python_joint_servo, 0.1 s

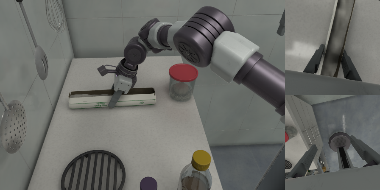R joints 151 -15 -146 72 -21 75 -164, 511 54 275, 0 0 -100, 0 -100 0, 104. L joints -63 141 11 57 -52 23 16, 549 651 17, 2 43 -90, 100 -6 0, 48. Torso joints 562. Camera -95 617 594, 75 -10 -65, -13 -99 0
right.servo_j([2.637, -0.253, -2.544, 1.258, -0.369, 1.312, -2.863])
right.gripper.move(0.104)
left.servo_j([-1.093, 2.461, 0.193, 1.003, -0.914, 0.406, 0.274])
left.gripper.move(0.048)
torso.move(0.562)

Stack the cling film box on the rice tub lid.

right.servo_j([2.639, -0.251, -2.542, 1.263, -0.370, 1.309, -2.863])
left.servo_j([-0.969, 2.450, 0.186, 1.145, -0.945, 0.345, 0.261])
left.gripper.move(0.042)
